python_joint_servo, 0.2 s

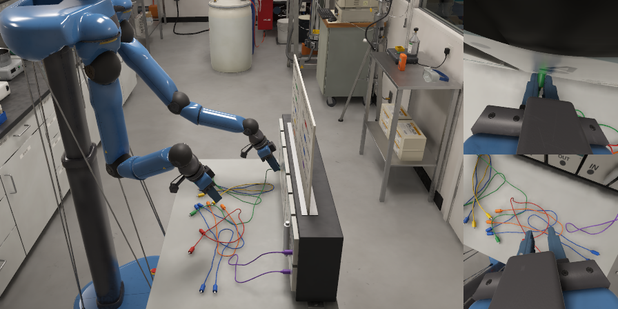R joints 39 -6 126 27 -104 -54, 404 -353 222, 45 21 -87, 42 -91 0, 28. L joints -20 32 49 -8 -52 15, 689 22 90, 50 -7 -86, -14 -99 0, 14. Torso joints 831. Base. Camera 366 -1627 1094, 7 87 -49, 100 -9 -3
right.servo_j([0.683, -0.108, 2.193, 0.477, -1.813, -0.939])
right.gripper.move(0.028)
left.servo_j([-0.343, 0.560, 0.855, -0.132, -0.904, 0.261])
left.gripper.move(0.014)
torso.move(0.831)
base.move(0.000, 0.000, 0.000)

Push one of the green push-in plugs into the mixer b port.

right.servo_j([0.644, -0.106, 2.174, 0.482, -1.817, -0.990])
left.servo_j([-0.344, 0.541, 0.889, -0.135, -0.897, 0.264])
left.gripper.move(0.028)
